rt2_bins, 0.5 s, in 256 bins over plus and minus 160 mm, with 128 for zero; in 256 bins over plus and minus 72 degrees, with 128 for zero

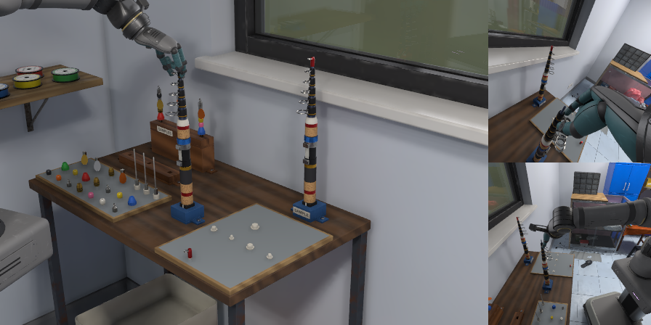R 581 -130 356, 38 -7 -92, -18 -98 0, 9, tips 13 25 105, 13 55 106, 5 37 60. Base. Camera -677 -905 748, 83 41 -38, 43 -90 -2

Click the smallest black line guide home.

0 125 128 129 128 128 128 229 128 128 128 128 128 128 128 127 129 128 128 128
